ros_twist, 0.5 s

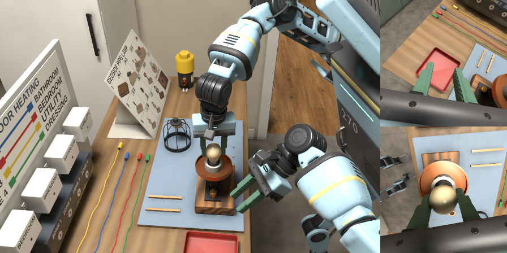R 526 -21 222, 0 0 -100, 99 -11 0, 44. L 506 177 240, 70 7 -71, 9 -100 -1, 35. Base. Camera 680 700 927, -10 -76 -64, -99 16 -4

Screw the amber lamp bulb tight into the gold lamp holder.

right_twist: {linear: {x: 0.001, y: 0.000, z: 0.004}, angular: {x: 0.00, y: 0.00, z: 0.98}}
right_gripper: {position: 0.056}
left_twist: {linear: {x: 0.000, y: 0.000, z: 0.000}, angular: {x: 0.00, y: 0.00, z: 0.00}}
left_gripper: {position: 0.035}
cmd_vel: {linear: {x: 0.000, y: 0.000}, angular: {z: 0.000}}
